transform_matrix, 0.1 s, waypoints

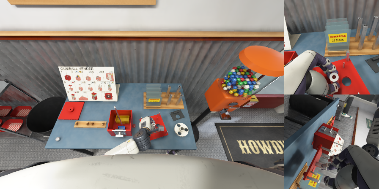R 204 -159 160, 94 -3 -35, 3 100 0, 7, tips 15 31 125, 15 63 126, 6 43 74, -10 40 66, -21 39 60. L 375 -73 137, 15 -47 -87, -95 -31 0, 14, tips 14 -30 125, 25 -58 126, 7 -59 125, -10 -41 56, -22 -41 51. Base. Head 0 56. Camera 121 0 864, 56 0 -83, 0 -100 0
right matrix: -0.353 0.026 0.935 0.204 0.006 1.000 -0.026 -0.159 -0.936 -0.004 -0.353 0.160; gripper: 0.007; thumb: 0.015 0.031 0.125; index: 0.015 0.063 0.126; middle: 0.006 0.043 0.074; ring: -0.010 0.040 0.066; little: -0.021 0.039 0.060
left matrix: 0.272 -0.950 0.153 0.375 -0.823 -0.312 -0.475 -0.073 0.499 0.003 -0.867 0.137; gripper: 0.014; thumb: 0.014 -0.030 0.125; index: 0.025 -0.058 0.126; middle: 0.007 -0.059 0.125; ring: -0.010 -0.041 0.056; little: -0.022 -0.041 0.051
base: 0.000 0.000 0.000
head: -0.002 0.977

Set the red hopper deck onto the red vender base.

right matrix: -0.354 0.027 0.935 0.203 0.006 1.000 -0.027 -0.160 -0.935 -0.004 -0.354 0.160; gripper: 0.008; index: 0.015 0.064 0.126; middle: 0.006 0.044 0.073; little: -0.021 0.040 0.060
left matrix: 0.170 -0.981 0.095 0.368 -0.851 -0.195 -0.488 -0.068 0.497 0.002 -0.868 0.162; gripper: 0.000; thumb: 0.017 -0.047 0.119; index: 0.022 -0.048 0.122; middle: 0.006 -0.052 0.122; ring: -0.010 -0.042 0.056; little: -0.021 -0.041 0.051
base: 0.000 0.001 0.000
head: -0.003 0.977
